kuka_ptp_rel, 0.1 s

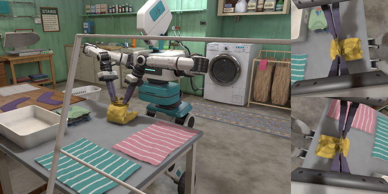R joints 114 39 -103 112 -70 62 -30, 430 -42 124, 11 39 -91, 97 13 18, 4. L joints 107 40 -93 119 -84 68 -3, 419 44 124, 21 -35 -91, -97 -14 -18, 6. Torso joints 214. Base. Camera 1339 941 553, -74 -60 -30, -63 78 -1

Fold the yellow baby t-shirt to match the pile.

R: PTP_REL {A1 0.12, A2 0.62, A3 -0.72, A4 2.82, A5 -1.98, A6 -0.98, A7 2.46}
R: GRIP(1.4)
L: PTP_REL {A1 -0.47, A2 0.48, A3 -0.42, A4 2.51, A5 -1.76, A6 -0.71, A7 2.15}
L: GRIP(6.8)
